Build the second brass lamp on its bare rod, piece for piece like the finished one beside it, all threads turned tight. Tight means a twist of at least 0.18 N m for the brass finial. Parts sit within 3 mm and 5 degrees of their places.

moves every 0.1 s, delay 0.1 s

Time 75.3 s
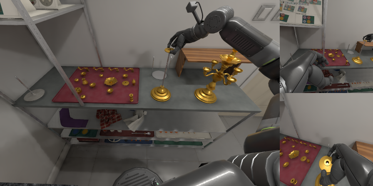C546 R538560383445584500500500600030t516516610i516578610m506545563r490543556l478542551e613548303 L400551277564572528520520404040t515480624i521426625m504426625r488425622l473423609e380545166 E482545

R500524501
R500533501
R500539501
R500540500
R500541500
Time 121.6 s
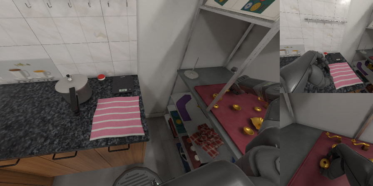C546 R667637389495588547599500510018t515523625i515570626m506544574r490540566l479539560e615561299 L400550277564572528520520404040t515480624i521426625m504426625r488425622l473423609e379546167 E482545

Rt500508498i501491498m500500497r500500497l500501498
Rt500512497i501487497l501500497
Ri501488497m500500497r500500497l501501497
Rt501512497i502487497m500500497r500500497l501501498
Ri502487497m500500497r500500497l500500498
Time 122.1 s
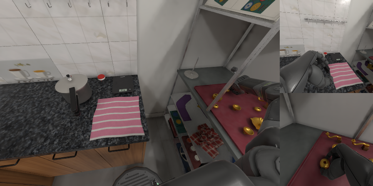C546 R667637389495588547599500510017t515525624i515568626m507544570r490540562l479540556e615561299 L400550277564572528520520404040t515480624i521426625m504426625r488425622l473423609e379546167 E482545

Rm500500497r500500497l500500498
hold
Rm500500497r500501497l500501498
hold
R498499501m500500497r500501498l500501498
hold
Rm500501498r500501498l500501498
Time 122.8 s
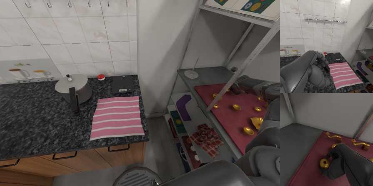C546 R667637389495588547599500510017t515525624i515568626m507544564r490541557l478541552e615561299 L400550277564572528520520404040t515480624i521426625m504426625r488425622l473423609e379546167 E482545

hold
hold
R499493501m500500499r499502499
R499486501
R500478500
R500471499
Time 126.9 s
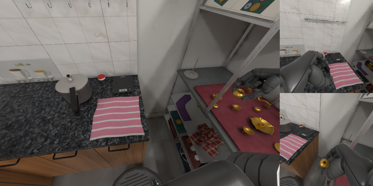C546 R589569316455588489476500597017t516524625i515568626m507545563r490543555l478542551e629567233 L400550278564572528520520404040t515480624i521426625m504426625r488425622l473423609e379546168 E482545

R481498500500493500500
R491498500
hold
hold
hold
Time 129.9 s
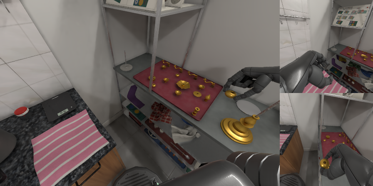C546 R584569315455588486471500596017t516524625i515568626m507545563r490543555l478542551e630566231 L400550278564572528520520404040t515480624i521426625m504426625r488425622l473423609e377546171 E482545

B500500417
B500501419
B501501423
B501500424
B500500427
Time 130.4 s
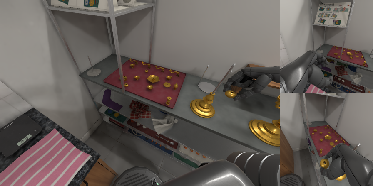C546 R584569315455588486471500596017t516524625i515568626m507545563r490543555l478542551e630566232 L400550278564572528520520404040t515480624i521426625m504426625r488425622l473423609e377546171 E482545

B500500432
B500500438
B500501443
B500501448
B501500453
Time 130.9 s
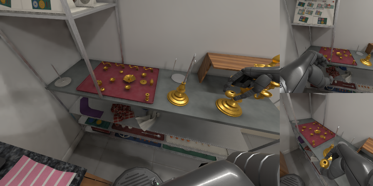C546 R584569315455588486471500596017t516524625i515568626m507545563r490543555l478542551e630566232 L400550278564572528520520404040t515480624i521426625m504426625r488425622l473423609e377546170 E482545

B501500461
R500500502499499500500 B500500468
B500500475
B500500483
B500500490
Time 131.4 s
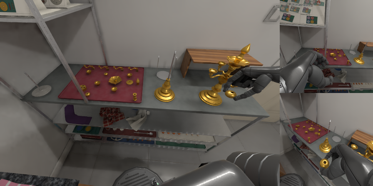C546 R584569315455588485470501595017t516524625i515568626m507545563r490543555l478542551e630566235 L400550278564572528520520404040t515480624i521426625m504426625r488425622l473423609e379546168 E482545

hold
hold
hold
hold
hold
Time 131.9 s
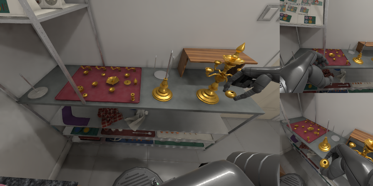C546 R584569315455588485470501595017t516524625i515568626m507545563r490543555l478542551e630566235 L400550278564572528520520404040t515480624i521426625m504426625r488425622l473423609e379546167 E482545

R496498506500501500500
R492495512
R486492522500503500500
R481490531500505500500
R477487538500505500500
R474486541500506500500
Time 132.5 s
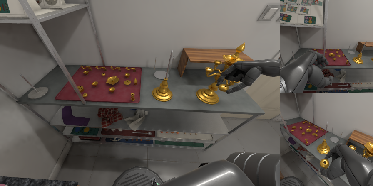C546 R578565326455588487475501597017t516524625i515568626m507545563r490543555l478542551e632560248 L400550278564572528520520404040t515480624i521426625m504426625r488425622l473423609e379546168 E482545

R473485542500506500500
R473485542500506500500
R472485542501506500500
R473486542501507500500
R473485542501507500500
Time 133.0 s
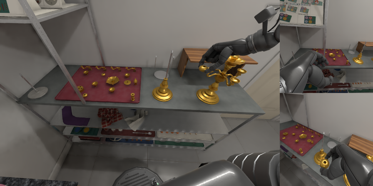C546 R564558347454588492485501599017t516524625i515568626m507545563r490543555l478542551e629552273 L400550277564572528520520404040t515480624i521426625m504426625r488425622l473423609e379546167 E482545

R473485542500506500500
R473485542500506500500
R475487540501506500500e478487537
R478493535501506500500e481488529
R481498530501505500500
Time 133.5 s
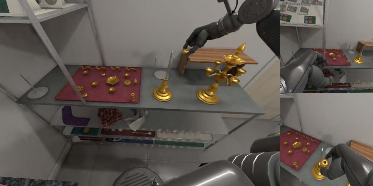C546 R551551369453588497496501600017t516524625i515568626m507545563r490543555l478542551e619546295 L400551277564572528520520404040t515480624i521426625m504426625r488425622l473423609e379546166 E482545

R483503528500504500500
R484505526500504500500
R487505521
R491503515501502500500
R496501507
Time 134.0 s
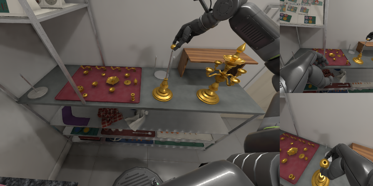C546 R543553382453588500502501600017t516524625i515568626m507545563r490543555l478542551e611545304 L400550277564572528520520404040t515480624i521426625m504426625r488425622l473423609e379546166 E482545

hold
hold
hold
hold
hold
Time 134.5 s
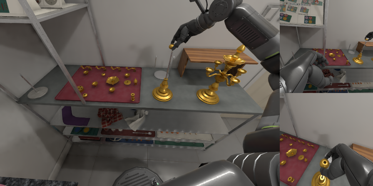C546 R542553383453588501502500600017t516524625i515568626m507545563r490543555l478542551e611545304 L400550277564572528520520404040t515480624i521426625m504426625r488425622l473423609e379546167 E482545

hold
R501499500
hold
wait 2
R502502500499500499500
R504504499
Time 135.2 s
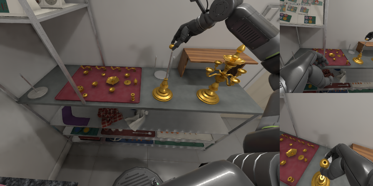C546 R543553383453588500502501600017t516524625i515568626m507545563r490543555l478542551e611545304 L400550277564572528520520404040t515480624i521426625m504426625r488425622l473423609e379546167 E482545

R503505500
R501505500
R500505501
R500505501
R500504500499500500500
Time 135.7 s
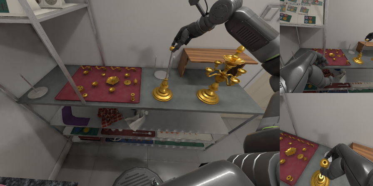C546 R543556383454589500502501600017t516524625i515568626m507545563r490543555l478542551e612546303 L400550277564572528520520404040t515480624i521426625m504426625r488425622l473423609e379546167 E482545

hold
hold
hold
R500505500
R500513500
R500525500
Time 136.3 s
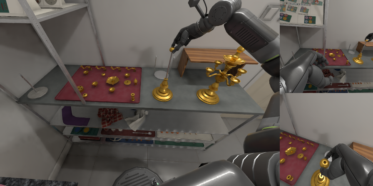C546 R544558383454589499503502600017t516525625i515568626m507545563r490543555l478542551e613547303 L400550277564572528520520404040t515480624i521426625m504426625r488425622l473423609e379546167 E482545

R500535500
R500540500
R500541500e507506493
R500542500
R500542500
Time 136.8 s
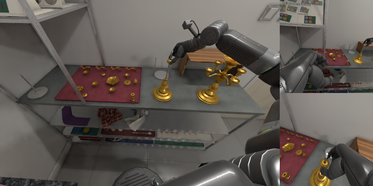C546 R543577382454589499502502600017t516525625i515568626m507545563r490543555l478542551e616551299 L400550277564572528520520404040t515480624i521426625m504426625r488425622l473423609e379546166 E482545

R500543500
R500542500
R500534500
R500526500
R500517500
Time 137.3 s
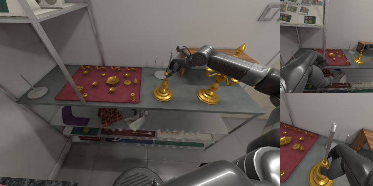C546 R543598382453589499502502600017t516525625i515568626m507545563r490543555l478542551e617556298 L400550277564572528520520404040t515480624i521426625m504426625r488425622l473423609e379546166 E482545

R500511500t500509498i501490498
R500505500t500503499i500497499
Rt500499500i500501500
Rt500499500i500501500
Rt500498500i500501500
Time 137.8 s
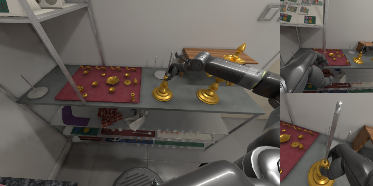C546 R544602382453589500502502600019t516523625i515571626m507545563r490543555l478542551e617557298 L400550277564572528520520404040t515480624i521426625m504426625r488425622l473423609e379546167 E482545

Rt500497500i500502500
Rt500494500i500505500m500499502r500499501l500499501
Ri500505500m500499506r500499502
Rt499497500m500498507r500498506l501498505
Rm500499507r500499504l501499503
Rm500500505r500498507l501499506
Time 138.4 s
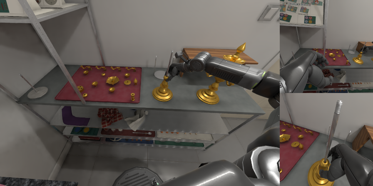C546 R544602382453589499502502600027t515518625i515576626m507543569r490541559l478540554e617557298 L400550277564572528520520404040t515480624i521426625m504426625r488425622l473423609e379546167 E482545

Rm500501504r500499505
Ri500499500r500499504l500499504
Rr500500502
hold
hold
R503497501
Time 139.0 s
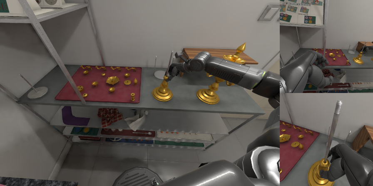C546 R544602382453589500502502600027t515518625i515576626m507544574r490540566l478539559e617557298 L400550277564572528520520404040t515480624i521426625m504426625r488425622l473423609e379546167 E482545

R508494500
R516489500
R521485499
R524482496
R523482490500499499500
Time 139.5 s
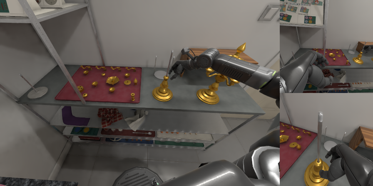C546 R552596381453588500503502600027t515518625i515576626m507544574r490540566l478539559e620555293 L400550277564572528520520404040t515480624i521426625m504426625r488425622l473423609e379546167 E482545

R520483479501497498500
R518484468501495497500
R518484460500494496500
R519483457500493496500
R519483456500493496500
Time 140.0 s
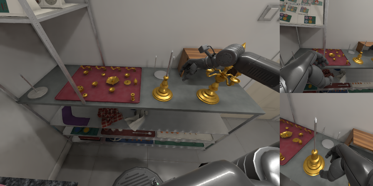C546 R563587364459591498494500600027t515518625i515576626m507544574r490540566l478539559e628553276 L400550277564572528520520404040t515480624i521426625m504426625r488425622l473423609e379546167 E482545

R519483456500493496500
R519483457501493496500e509503460
R519483458501493496500
R519483457500494496500
R519484457500494495500
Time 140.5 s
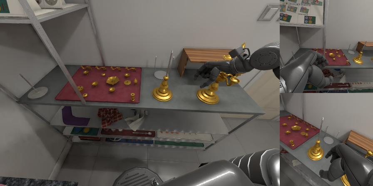C546 R573578341466594495483499599027t515518625i515576626m507544574r490540566l478539559e632554254 L400550277564572528520520404040t515480624i521426625m504426625r488425622l473423609e379546167 E482545

R518483457500493495500
R518483458500493496500e498511463
R517484461500494497500
R515487466499494497500
R511490475499495497500
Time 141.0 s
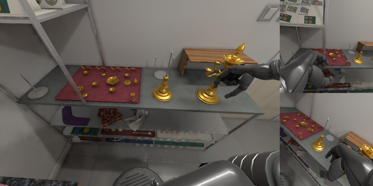C546 R583570319474596493472499596027t515518625i515576626m507544574r490540566l478539559e631558235 L400551278564572528520520404040t515480624i521426625m504426625r488425622l473423609e379546168 E482545

R507493485
R503497494
hold
hold
R500499501
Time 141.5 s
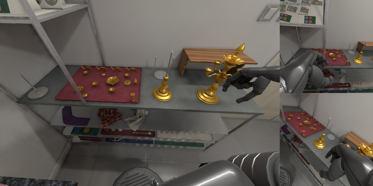C546 R585569314475597492470500595027t515518625i515576626m507544574r490540566l478539559e630559232 L400551278564572528520520404040t515480624i521426625m504426625r488425622l473423609e379546168 E482545

hold
B500500502
B500500507
B500501515
B499501523
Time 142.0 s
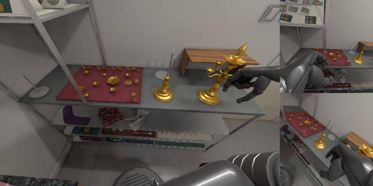C546 R585569314475597492470500595027t515518625i515576626m507544574r490540566l478539559e630559232 L400551278564572528520520404040t515480624i521426625m504426625r488425622l473423609e379546167 E482545

B499501531
B499501539
B499501546
B499502552
B499502558
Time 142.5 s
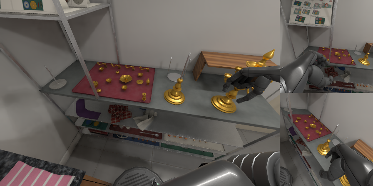C546 R585569314475597492470500595027t515518625i515576626m507544574r490540566l478539559e630559232 L400550278564572528520520404040t515480624i521426625m504426625r488425622l473423609e379546168 E482545

B498502564
B498502568
B498502574
B498503577
B498503578
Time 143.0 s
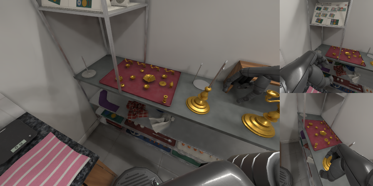C546 R585569314475597492470500595027t515518625i515576626m507544574r490540566l478539559e630559232 L400550278564572528520520404040t515480624i521426625m504426625r488425622l473423609e379546168 E482545

B498503582
B498502582
B498502584
B498503582
B498503582
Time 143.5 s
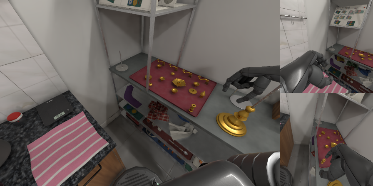C546 R585569314475597492470500595027t515518625i515576626m507544574r490540566l478539559e630559232 L400550278564572528520520404040t515480624i521426625m504426625r488425622l473423609e379546167 E482545

B498502579
B498502576
B498503572
B498503569
B498502565
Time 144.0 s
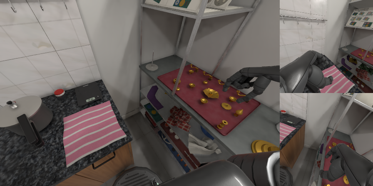C546 R585569314475597492470500595027t515518625i515576626m507544574r490540566l478539559e630559232 L400550278564572528520520404040t515480624i521426625m504426625r488425622l473423609e379546167 E482545

B498502558
B499502552
B499501545
B499501539
B499501532
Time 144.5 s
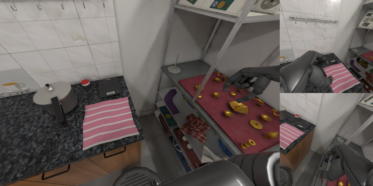C546 R585569314475597492470500595027t515518625i515576626m507544574r490540566l478539559e630559232 L400551278564571528520520404040t515480624i521426625m504426625r488425622l473423609e379546167 E482545

B499501524
B500500515
B500500507
hold
hold
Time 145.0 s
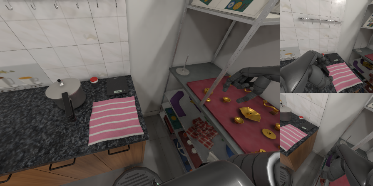C546 R585569314475597492470500595027t515518625i515576626m507544574r490540566l478539559e630559232 L400551278564572528520520404040t515480624i521426625m504426625r488425622l473423609e379546167 E482545

hold
R506500503500501500500t500498500i500503500
R514501506500503501500t500492500i500509500
R527503511500506502500t500487500i500513500
R539504515500508502500
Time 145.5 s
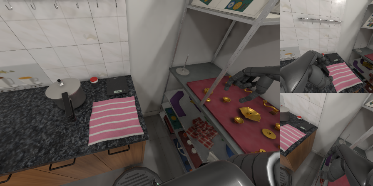C546 R591569316473596494474499597038t515511625i515584626m507544574r490540566l478539559e630559231 L400551278564571528520520404040t515480624i521426625m504426625r488425622l473423609e379546168 E482545

R547505518500510503500e500504497
R550505519500511503500
R552505519500511503500
R552505519500511502500
R552505519501511502500
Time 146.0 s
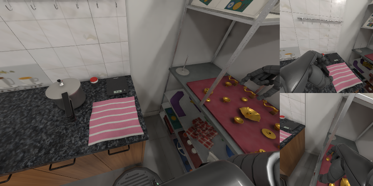C546 R617572326467594499494499600047t515504625i515589626m507544574r490540566l478539559e630559232 L400551278564572528520520404040t515480624i521426625m504426625r488425622l473423609e379546167 E482545

R551505519501511502500
R551506520500511503500e503501517
R549507521500511503500
R545512524501512503500
R540518528501514503500
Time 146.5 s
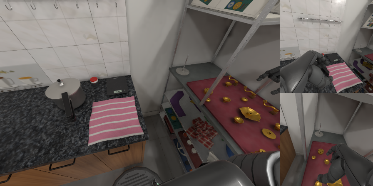C546 R644577336461592507514498599047t515504625i515589626m507544574r490540566l478539559e632558242 L400551278564572528520520404040t515480624i521426625m504426625r488425622l473423609e379546167 E482545

R528526533500514503500
R515532537500514503500
R502537538501513503500
R493539538501512502500
R488539537501510502500
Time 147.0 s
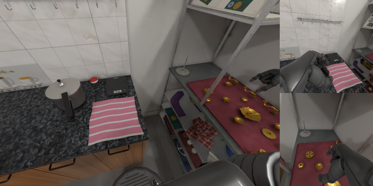C546 R652594354458589517537500593047t515504625i515589626m507544574r490540566l478539559e632557253 L400551278564572528520520404040t515480624i521426625m504426625r488425622l473423609e379546167 E482545

R485537536501509502500
R483530531
R482522525500503500500
R483516519
R484513515
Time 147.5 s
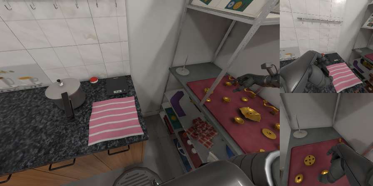C546 R645609369458588521545500589047t515504625i515589626m507544574r490540566l478539559e631556264 L400550277564572528520520404040t515480624i521426625m504426625r488425622l473423609e379546167 E482545

R481516519
R475522526
R473525530
R474524529
R481518521
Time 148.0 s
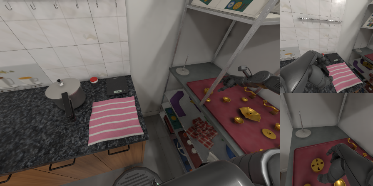C546 R633621382458588521545500589047t515504625i515589626m507544574r490540566l478539559e628555277 L400551277564572528520520404040t515480624i521426625m504426625r488425622l473423609e379546167 E482545

R488511513
R494504506
R497501502
hold
hold
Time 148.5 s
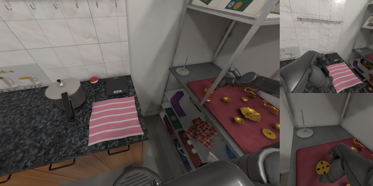C546 R630624385458588521545500589047t515504625i515589626m507544574r490540566l478539559e626556281 L400550277564572528520520404040t515480624i521426625m504426625r488425622l473423609e379546167 E482545

hold
hold
R498499501
hold
hold
R499499501
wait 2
R499505501
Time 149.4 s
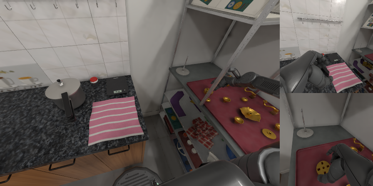C546 R630624385458588521545500589047t515504625i515589626m507544574r490540566l478539559e626556281 L400550277564572528520520404040t515480624i521426625m504426625r488425622l473423609e379546167 E482545

R499512501
R499520501500500501500
R499524501
R500523501
R500519501
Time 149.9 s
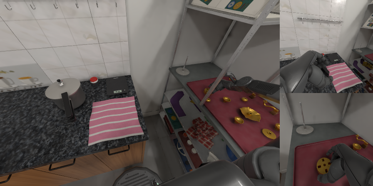C546 R630634385457588521545501589047t515504625i515589626m507544574r490540566l478539559e624557285 L400550277564572528520520404040t515480624i521426625m504426625r488425622l473423609e379546167 E482545

R499511500
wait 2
Rt500502500
Rt500504500i500498500
Rt500504500
Rt500504500i500498500
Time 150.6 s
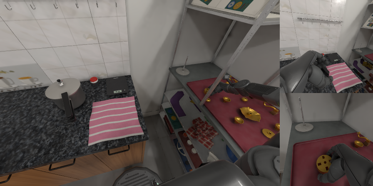C546 R630637385458588521545500589041t515509625i515587626m507544574r490540566l478539559e623558286 L400550277564572528520520404040t515480624i521426625m504426625r488425622l473423609e379546167 E482545

Rt500504500i500497500
hold
Rt500503500
Rt500503500i500497500
Rt500503500
Rt500498500i500497500
Ri500497500
Rt500499500i500501500
Rt500507499i500495499r500500499l501500499
Rt501515499i501488499m500500497r500500497l501500497
Rt501519498i501484498
Rt501517498m500500497r500500497l501500497
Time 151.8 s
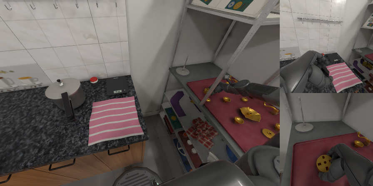C546 R630637385458588521545500589034t515513624i515581626m507544572r490540563l479539557e623558286 L400550277564572528520520404040t515480624i521426625m504426625r488425622l473423609e379546167 E482545

Rt501519497i501482497m500500497r500500497l501501497
Rm500500497
Rm500500497r500500497l500500498
R500498501m500500497r500501497l500500498
R500493501
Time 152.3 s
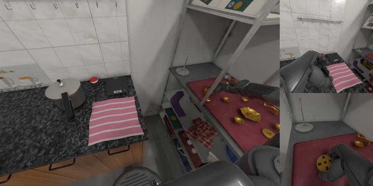C546 R629637385457588521545500589034t515513624i514580625m507544567r490540559l479540553e623558286 L400550277564572528520520404040t515480624i521426625m504426625r488425622l473423609e379546167 E482545

R500487501i502482498m500500497r500501498l500501498
R499478501
R499470500
R500461499m500501498r500501499l500501499
R503455496
